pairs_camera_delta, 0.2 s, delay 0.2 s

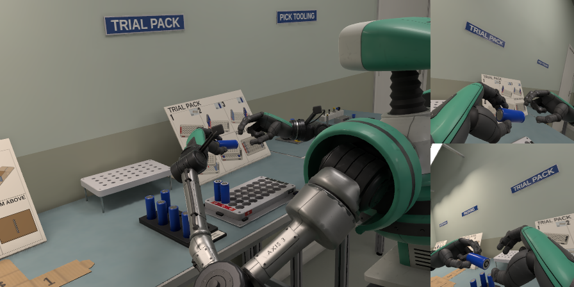R 95 -23 1195, -78 49 -38, -62 -68 39, 35, tips 15 22 124, 24 72 125, 6 72 125, -10 40 67, -21 39 60. L 13 5 1128, 61 16 78, 52 65 -55, 19, tips 15 -30 124, 24 -64 125, 6 -64 125, -10 -42 56, -22 -42 51. Base. Camera 529, -6 -96 -27

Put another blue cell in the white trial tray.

R: position x=-5 y=+1 z=-3 rotation rx=-2.3 ry=+1.0 rz=+1.4 grip=-1 thumb thumb_x=+0 thumb_y=+0 thumb_z=+0 ring ring_x=+0 ring_y=+0 ring_z=+0 little little_x=+0 little_y=+0 little_z=+0 | L: position x=+12 y=-9 z=+3 rotation rx=+3.9 ry=-0.7 rz=-9.9 grip=-15 thumb thumb_x=+2 thumb_y=-17 thumb_z=-6 index index_x=-1 index_y=+8 index_z=-3 middle middle_x=+0 middle_y=+8 middle_z=-3 ring ring_x=+0 ring_y=+1 ring_z=+0 little little_x=+1 little_y=+1 little_z=+0 | base forward=+0 left=+0 turn_left=+0.0
